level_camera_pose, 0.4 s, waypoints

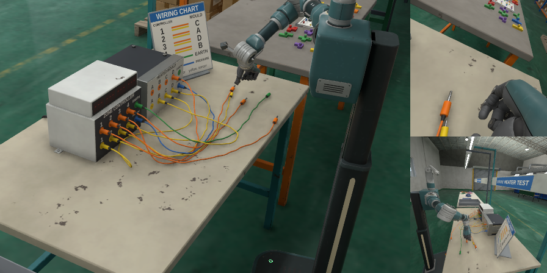R 223 1024 2094, -17 98 13, 53 -2 85, 11, tips 18 29 106, 18 65 108, 6 44 74, -10 40 66, -21 39 60. Base. Camera 1948, 4 53 85, 100 -7 0
R556756774483598513553498585011t500500500i500500500m500500500r500500500l500500500 B500500500

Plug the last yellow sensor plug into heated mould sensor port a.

R552756771488595528583494555011r500500501
